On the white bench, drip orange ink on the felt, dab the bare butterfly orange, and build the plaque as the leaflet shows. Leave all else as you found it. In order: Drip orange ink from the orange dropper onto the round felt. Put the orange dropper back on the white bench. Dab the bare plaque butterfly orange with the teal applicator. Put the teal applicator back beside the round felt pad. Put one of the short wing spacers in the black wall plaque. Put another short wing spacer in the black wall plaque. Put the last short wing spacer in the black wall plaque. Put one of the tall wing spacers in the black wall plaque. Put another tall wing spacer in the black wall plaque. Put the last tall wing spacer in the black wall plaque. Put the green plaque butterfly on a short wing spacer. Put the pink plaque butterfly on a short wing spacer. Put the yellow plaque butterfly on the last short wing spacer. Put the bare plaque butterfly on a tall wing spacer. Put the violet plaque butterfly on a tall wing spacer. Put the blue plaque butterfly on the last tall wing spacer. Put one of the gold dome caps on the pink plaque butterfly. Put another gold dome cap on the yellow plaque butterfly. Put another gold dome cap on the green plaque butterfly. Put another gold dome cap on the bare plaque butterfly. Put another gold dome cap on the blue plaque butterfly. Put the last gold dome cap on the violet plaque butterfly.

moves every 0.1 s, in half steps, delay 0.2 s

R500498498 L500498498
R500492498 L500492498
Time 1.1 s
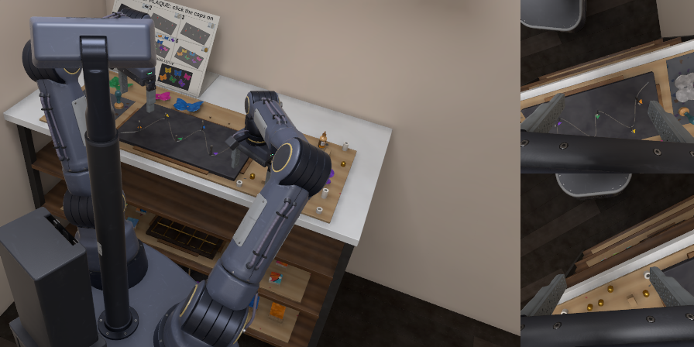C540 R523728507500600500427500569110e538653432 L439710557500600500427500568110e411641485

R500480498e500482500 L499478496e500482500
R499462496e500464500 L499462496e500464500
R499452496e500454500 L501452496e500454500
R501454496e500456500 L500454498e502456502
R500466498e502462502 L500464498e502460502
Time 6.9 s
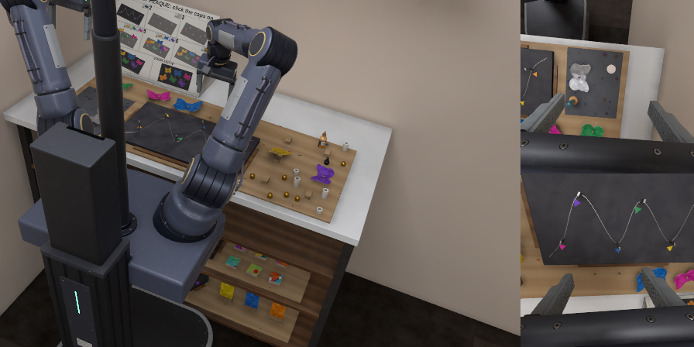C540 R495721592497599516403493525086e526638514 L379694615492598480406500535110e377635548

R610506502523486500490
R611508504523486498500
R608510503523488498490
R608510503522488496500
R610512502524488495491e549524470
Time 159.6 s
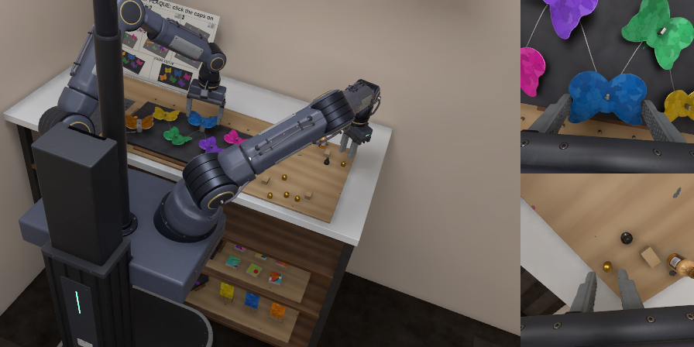C540 R603750572500600500445500583028e565669507 L485749599494600502402493520092e429649568

hold
hold
L497500499
hold
hold
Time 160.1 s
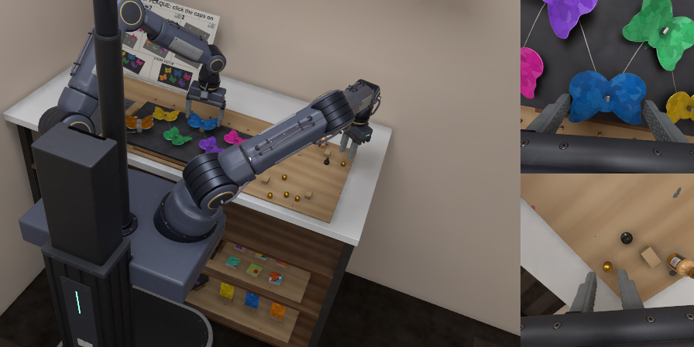C540 R603750572500600500445500583028e565669507 L485751599493600502402493520103e429650569

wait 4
L497498497
hold
hold
hold
R500512500 L496476500
R501528502 L493452503
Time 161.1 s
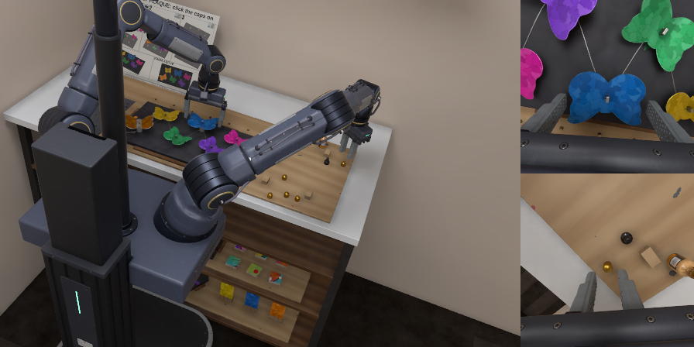C540 R603750572500600500445500583028e565669507 L485751599493600502402493520105e428650569

R500540500 L479436512
R498544501 L458434525499500498500
R497534499 L434444541
R497524499502502499472 L417456551
L410470556499500498500
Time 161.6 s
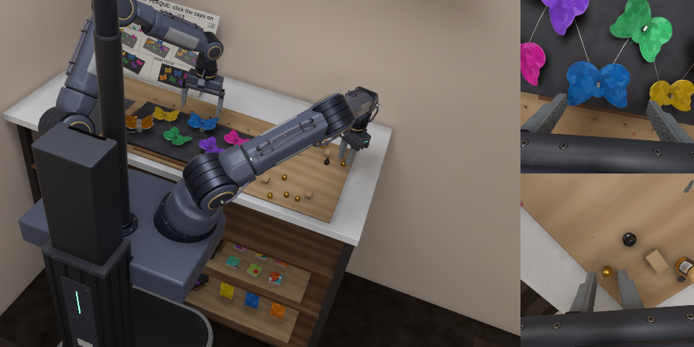C540 R604758573499600500445500583028e566673509 L481740601494600502402494520105e422646567

R497502499500500500500 L410480556
L407486558499498498500
L408488557499498498503
L408490557
L408494557
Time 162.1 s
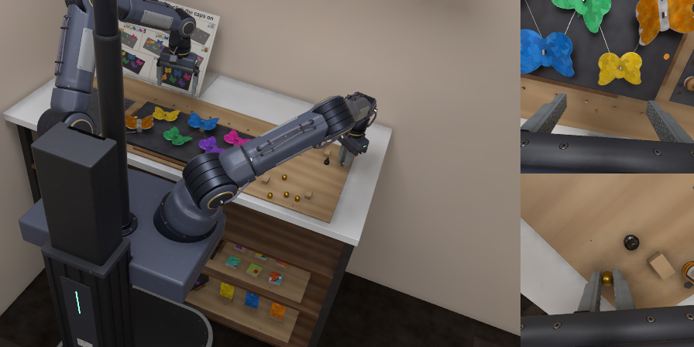C540 R603761573499600500445500584015e567674509 L458732616496600501402496519105e407642567

L408498557501500497500
L408500557
L407500558
L410502556499498498500
L408504557
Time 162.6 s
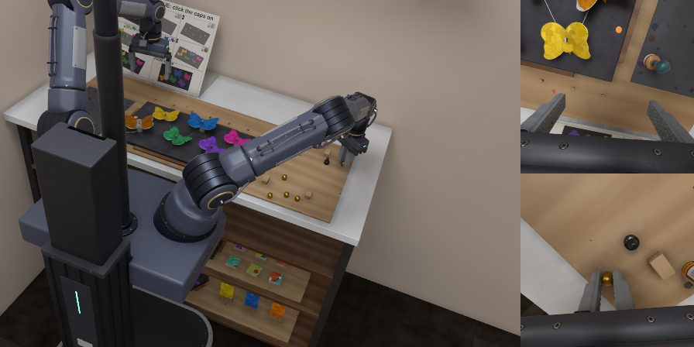C540 R603761573499600500445500584015e567674509 L434731631498600501402498519108e396644568

L407508558
L408510557
L416512554499500498500e472540532
L433510543e477538528
L451512528
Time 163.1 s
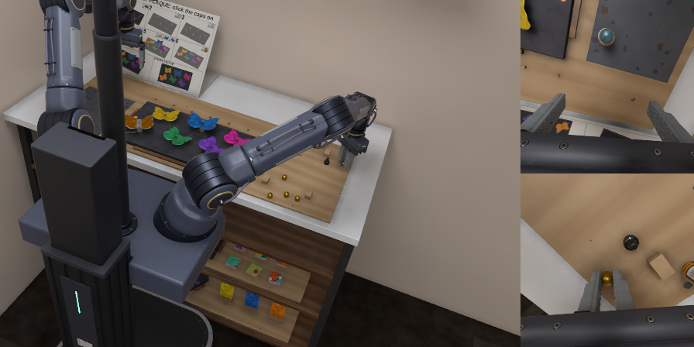C540 R603761573499600500445500584015e567674509 L411733646499600500402499518108e389650574

L477506513
hold
hold
hold
hold
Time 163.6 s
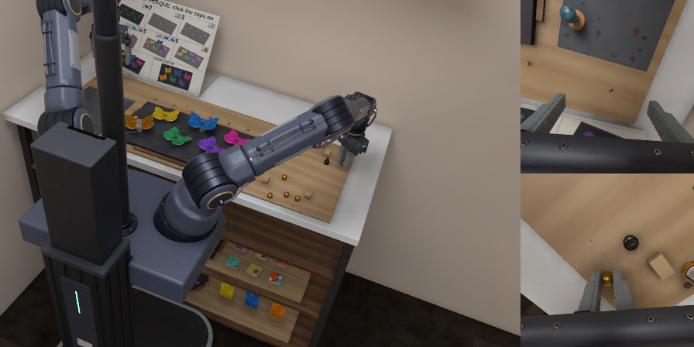C540 R603761573499600500445500584015e567674509 L400735653500600500402500518108e385656578

hold
R501498497
R501500497
hold
hold
R494478500
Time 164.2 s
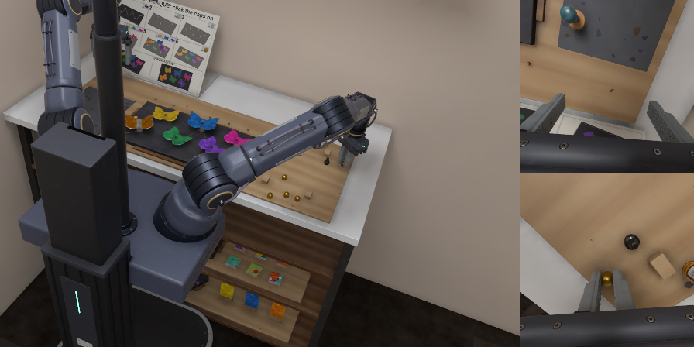C540 R604761573499600500445500584015e567674509 L400735653500600500402500518108e385656578

R483456500e493478492
R452442504e484458487
R421446507e475448486
R399456511e469446491 L499500498
R391468512e468452495 L499500498
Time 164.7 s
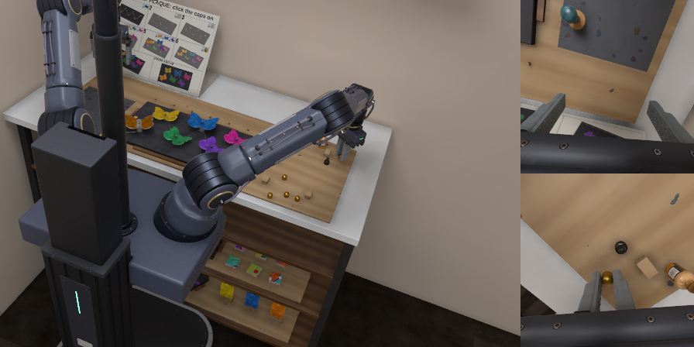C540 R597753573500600500445500584015e565669507 L400735653500600500402500518108e385656578

R387476512e468458500
R387482512e470464505
R387486512e471470509
R387490512e473474513
R387492512e472480517
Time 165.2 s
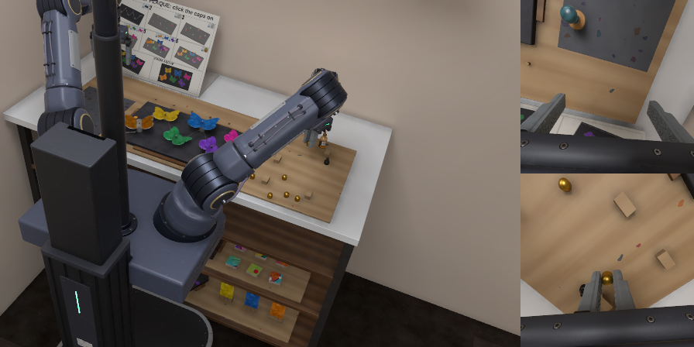C540 R569746577500600500445500584015e557657505 L400735653500600500402500518108e385656578

R388494511e474484521
R389498513e473488525
R387500514e474492532
R388504511
R390506510
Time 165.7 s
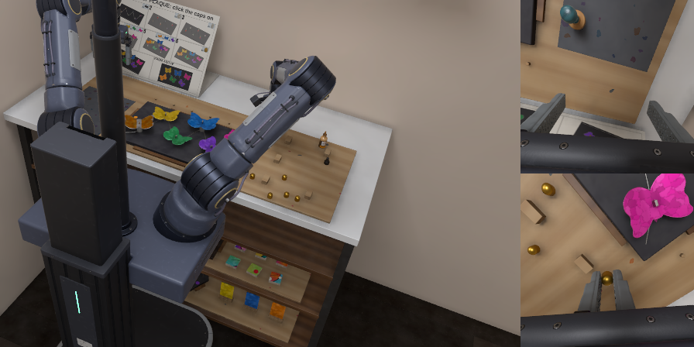C540 R539745580500600500445500584015e549651509 L400735653500600500402500518108e385656578

R407510508
R421514507
R455520505
R481522501
R497516497
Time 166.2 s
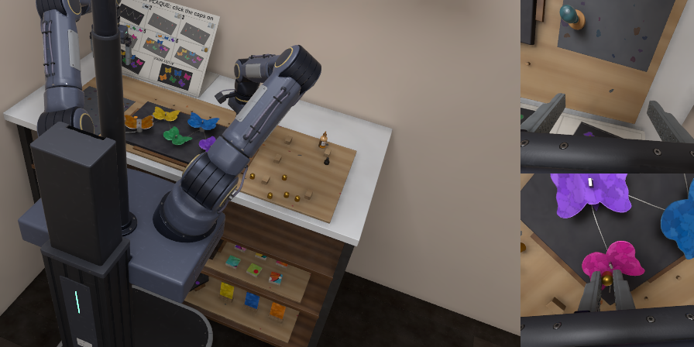C540 R515748582500600500445500584015e541650519 L400735653500600500402500518108e385656578

R501504497
hold
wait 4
R504498499
hold
hold
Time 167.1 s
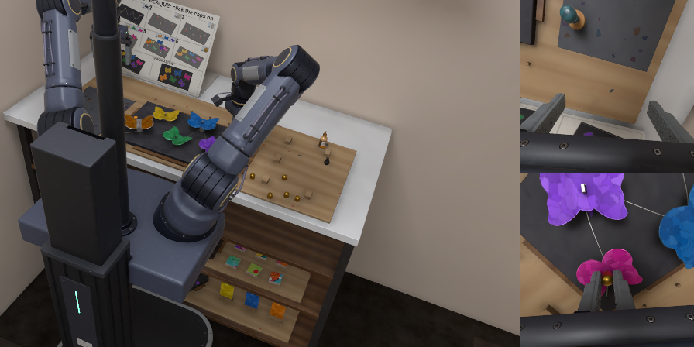C540 R514751583499600500445500584015e541651521 L400735653500600500402500518108e385656578

R499500498
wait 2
R501502497
R499506496
R499506496
R499504498
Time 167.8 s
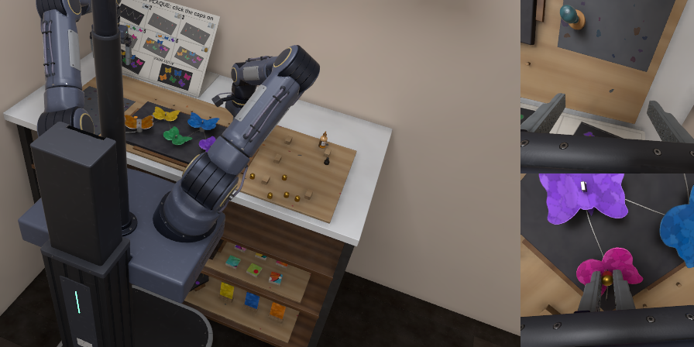C540 R514751583499600500445500584015e541651521 L400735653500600500402500518108e385656578

R501504497
R501506497
R499510498
R499510498
R499508498
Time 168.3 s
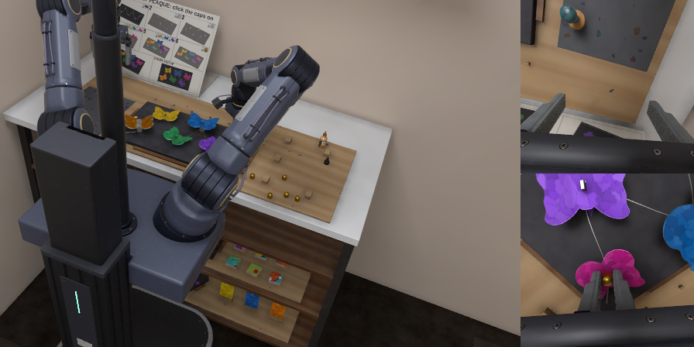C540 R514753583500600500445500584015e541652522 L400735653500600500402500518108e385656578

R499508498e506510504
R501510497
R501512497500500500500
hold
R499508496
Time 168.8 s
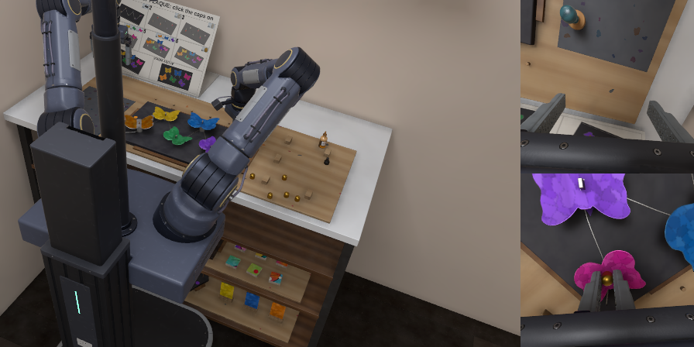C540 R514754583500600500445500584015e541653522 L400735653500600500402500518108e385656578

R499504496
R499500496
R499498496
R499496496
hold
hold
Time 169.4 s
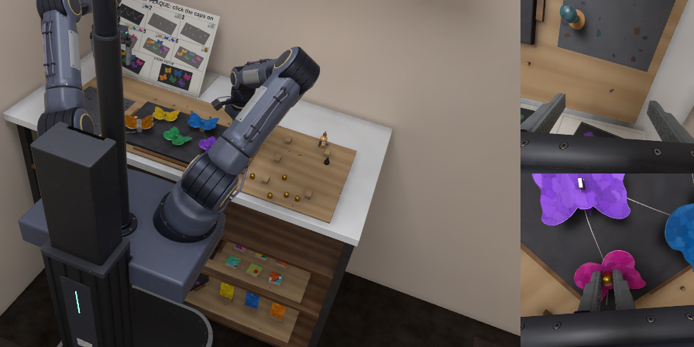C540 R514754583500600500445500584015e541653522 L400735653500600500402500518108e386656578

R499498498
hold
hold
hold
R499498498500500500510
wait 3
R502492495
R507472491
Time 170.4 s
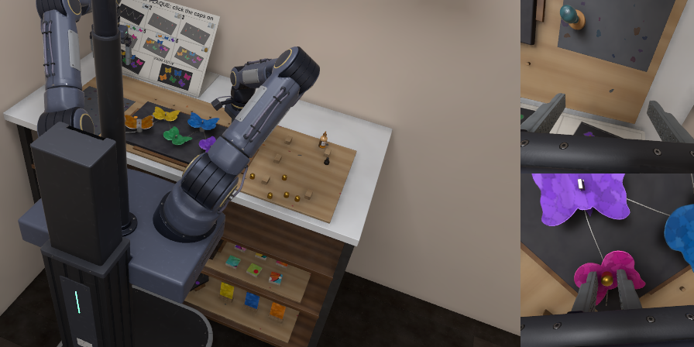C540 R514754583500600500445500584025e541653522 L400735653500600500402500518108e385656578

R522456479
R547454456
R570466436
R581478426
R580492424500500500503
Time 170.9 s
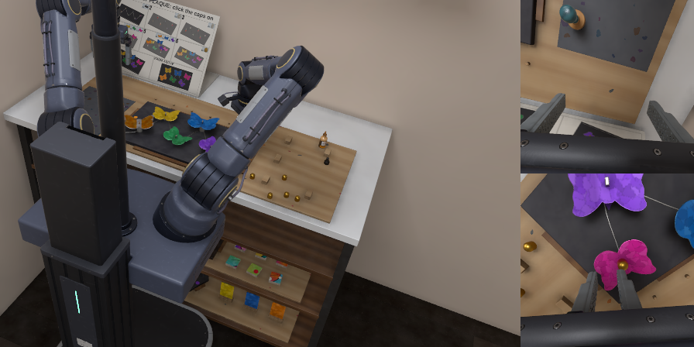C540 R521746577500600500445500584025e542648515 L400735653500600500402500518108e385656578

R582500423e513486428
R584508423
R582514425
R571518434
R551522450
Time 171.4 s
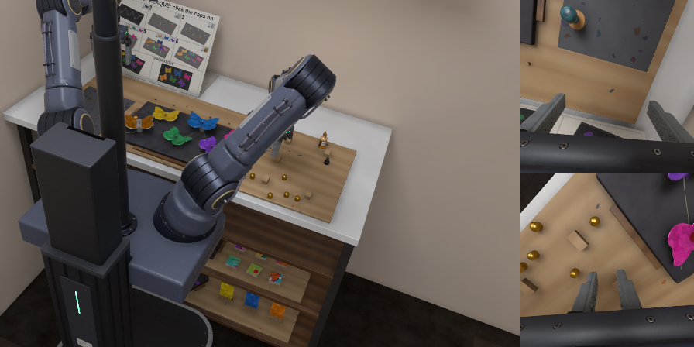C540 R543746557500600501445499584027e545642494 L400735653500600500402500518108e385656578

R532522471
R516512485
hold
R499498498
hold
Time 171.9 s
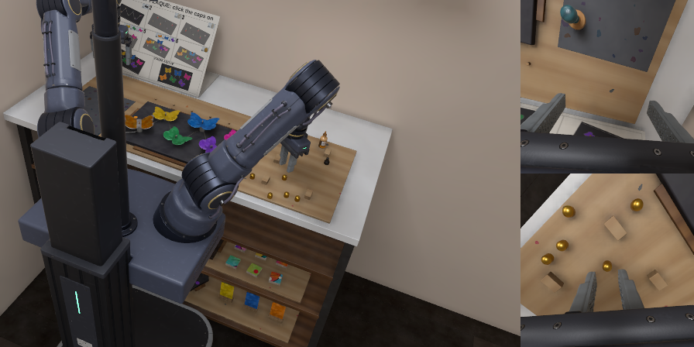C540 R553750549500600501445499584028e546642488 L400735653500600500402500518108e386656578

hold
hold
R497500499
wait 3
R502514499
R502530499
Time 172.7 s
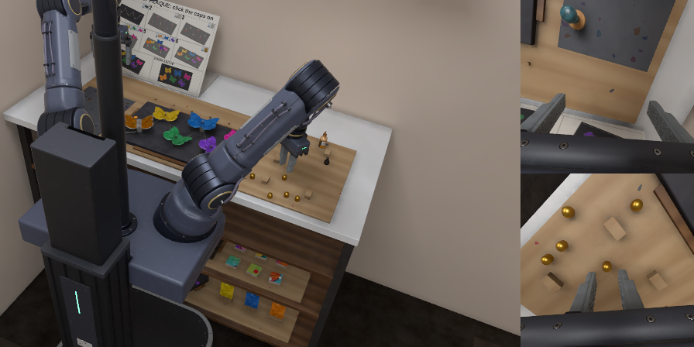C540 R553750549500600500445500584028e546642488 L400735653500600500402500518108e386656578

R502542499
R502542499
R500534500
R500522500
R499510498
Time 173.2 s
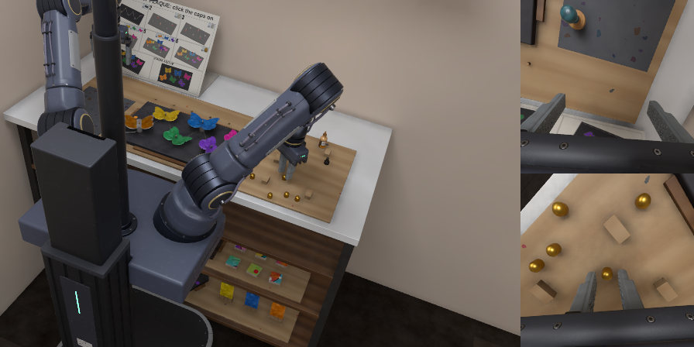C540 R553759549500600500445500584028e550645492 L400735653500600500402500518108e386656578

hold
hold
R501498497500500500472
hold
R500500500
hold
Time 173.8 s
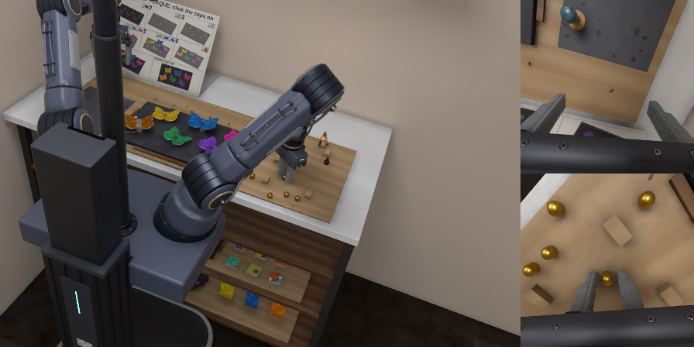C540 R553761549500600500445500584028e551647494 L400735653500600500402500518108e385656578

hold
hold
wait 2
R494478500
R483456507
R457446523e481484496
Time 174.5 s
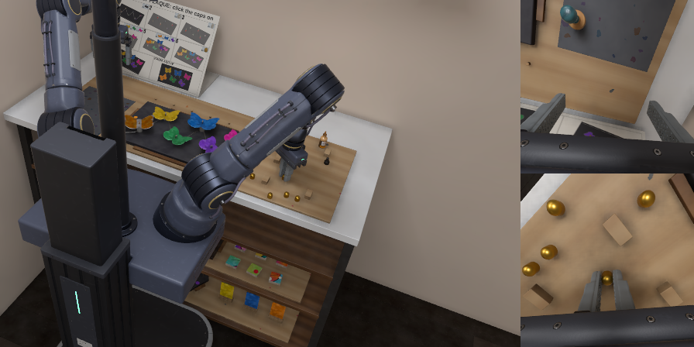C540 R553761549500600500445500584015e551647494 L400735653500600500402500518108e386656578

R430450542
R411458554
R406466556
R402474557
R402480557
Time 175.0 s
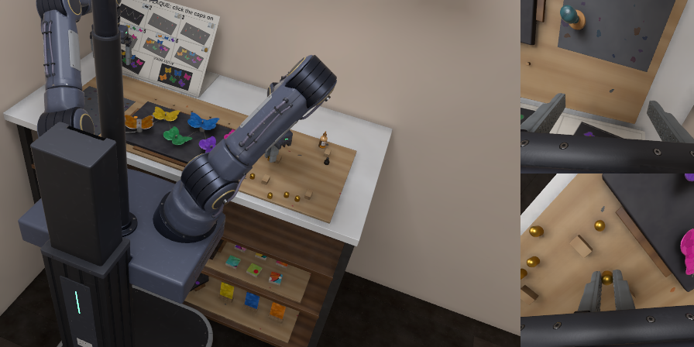C540 R538749558500600500445500584015e546643495 L400735653500600500402500518108e386656578

R402482557e484514564
R406486556e483518567
R404488557e474518572
R400490558e465518576
R402492557e460522573
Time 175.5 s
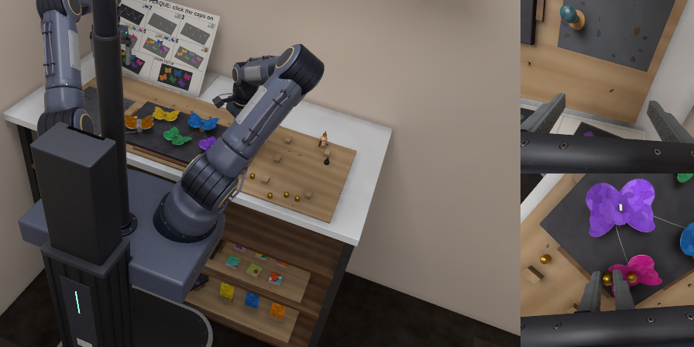C540 R512744574500600500445500584015e541645510 L400735653500600500402500518108e386656578

R402494557e455524573
R404496557e448526572
R404496557e443528569
R404500557e439534569
R402502557
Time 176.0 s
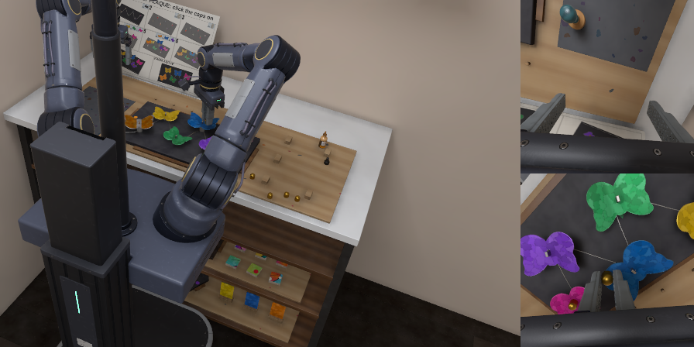C540 R486743589500600500445500584015e529650529 L400735653500600500402500518108e385656578

R404506557
R404510557
R415518552
R430526542
R460528524
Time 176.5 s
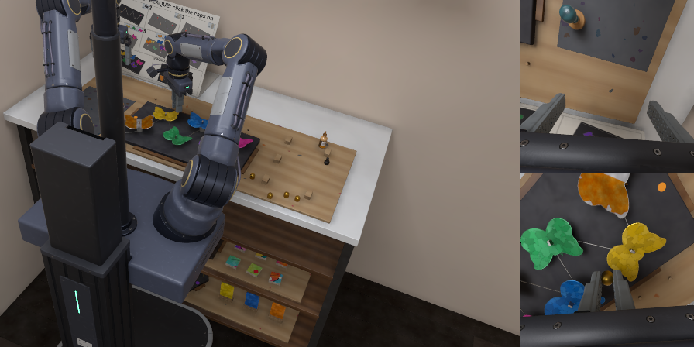C540 R460745604500600500445500584015e511659546 L400735653500600500402500518108e385656578

R486526508e489526517
R500516500
hold
hold
R500498496
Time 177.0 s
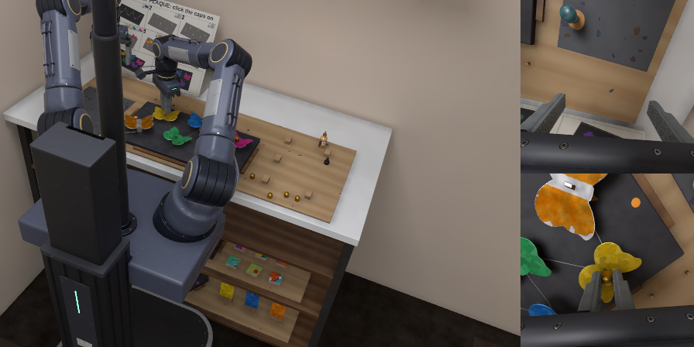C540 R453751609500600500445500584015e502667552 L400735653500600500402500518108e385656578

hold
R500502496
R500508496
R501510497
R501508497
R501506497
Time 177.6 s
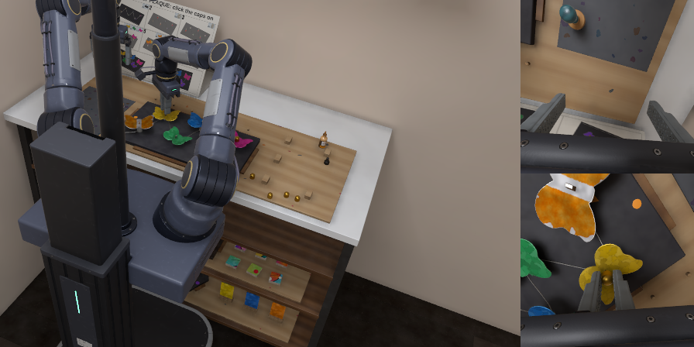C540 R453752608500600500445500584015e502667552 L400735653500600500402500518108e385656578

R501508497502500499500
R502508499
R502508499
R502510499
R502512499
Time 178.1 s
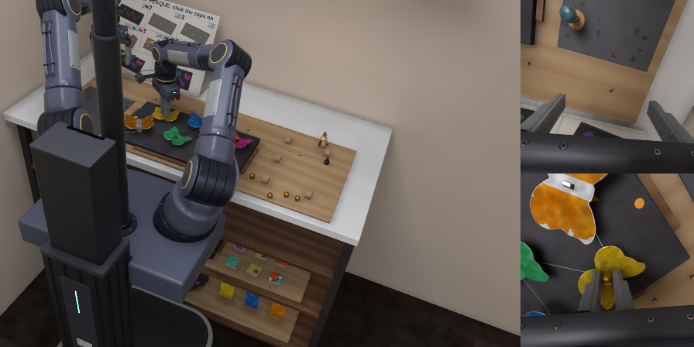C540 R453754608500600501445500584015e502668552 L400735653500600500402500518108e385656578

hold
hold
R502506499
R502502499
R502498499
R502496499
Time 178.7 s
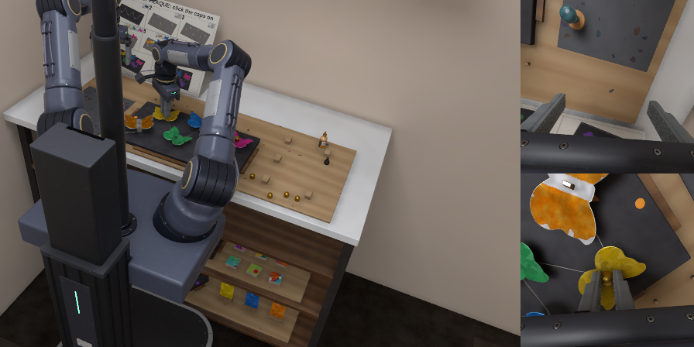C540 R453754608500600500445500584015e501668553 L400735653500600500402500518108e386656578

hold
hold
R500494500
hold
R500492500
hold
hold
R501498497500500500500
hold
hold
hold
R501498497500500500510
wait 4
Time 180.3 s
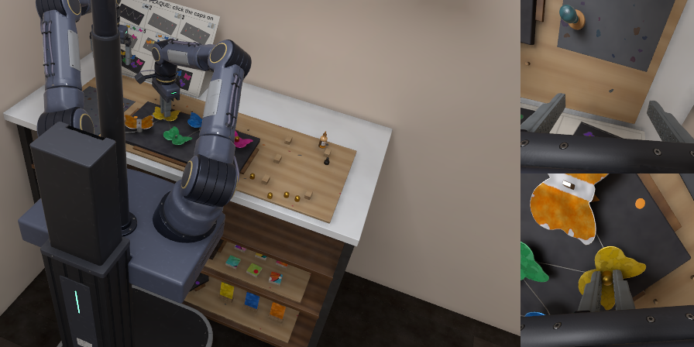C540 R453754608500600500445500583015e501668552 L400735653500600500402500518108e385656578

hold
R502490495
R510470492
R522454479
R545452457
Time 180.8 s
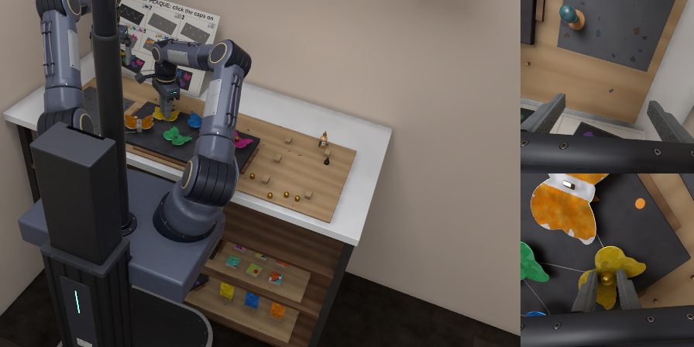C540 R453754608500600500445500584025e501668552 L400735653500600500402500518108e385656578

R565458436
R578468425e574448441
R581478421e574454437
R581486421e566458433
R581490421e561460429
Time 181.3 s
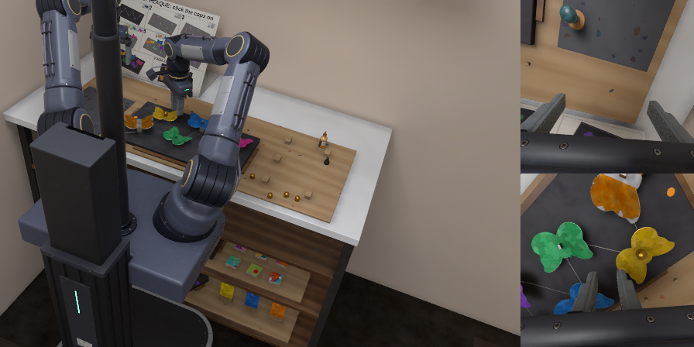C540 R465743596500600501445500583025e514655541 L400735653500600500402500518108e386656578

R580492420e555464425
R580494420e549468423
R580496419
R579500422
R582502423
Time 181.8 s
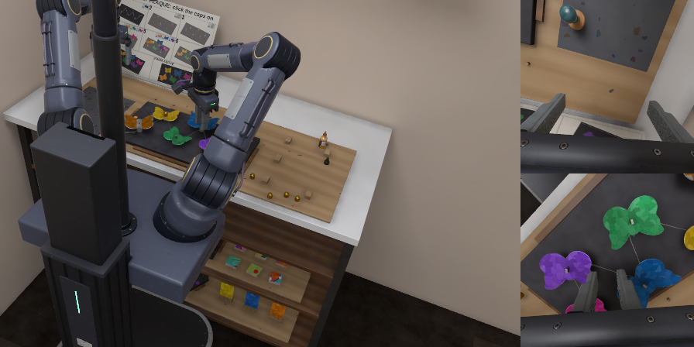C540 R487741577500600501445500583025e530645522 L400735653500600500402500518108e385656578

R583502421500500500503
R581502421
R579504422
R581508421
R581510421
